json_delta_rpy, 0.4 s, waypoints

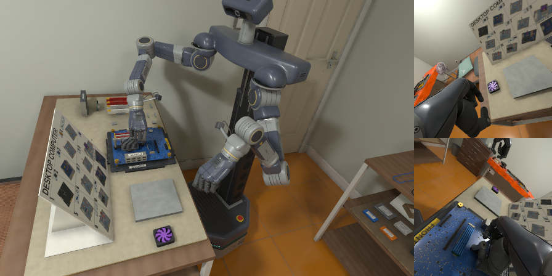R 455 -96 78, 0 -1 -100, 27 96 -1, 11, tips 14 28 108, 18 64 108, 7 44 74, -10 40 66, -21 39 59. L 431 352 183, 0 0 -100, -100 0 0, 4, tips 18 -33 107, 18 -61 108, 6 -43 74, -10 -40 66, -21 -39 59. Base. Camera 835 773 797, -54 -61 -58, -80 58 14

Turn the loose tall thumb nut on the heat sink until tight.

{"right": {"position": {"x": -13.3, "y": -15.1, "z": 0.0}, "rotation": {"roll": 0.3, "pitch": 0.2, "yaw": 0.1}, "grip": 0.09, "thumb": {"thumb_x": 3.8, "thumb_y": 1.5, "thumb_z": -1.5}, "index": {"index_x": -0.1, "index_y": 0.2, "index_z": 0.8}, "middle": {"middle_x": 0.0, "middle_y": -0.2, "middle_z": -0.4}, "ring": {"ring_x": -0.1, "ring_y": 0.5, "ring_z": -0.2}, "little": {"little_x": 0.3, "little_y": 0.0, "little_z": 0.1}}, "left": {"position": {"x": -1.1, "y": 1.1, "z": -0.4}, "rotation": {"roll": 0.0, "pitch": -0.1, "yaw": 0.0}, "thumb": {"thumb_x": -0.1, "thumb_y": -0.1, "thumb_z": 0.0}, "index": {"index_x": 0.0, "index_y": 0.6, "index_z": -0.1}, "middle": {"middle_x": -0.1, "middle_y": -0.3, "middle_z": 0.4}, "ring": {"ring_x": 0.0, "ring_y": 0.0, "ring_z": -0.4}, "little": {"little_x": 0.5, "little_y": -0.4, "little_z": -0.8}}, "base": {"forward": 0.0, "left": 0.2, "turn_left": 0.0}}
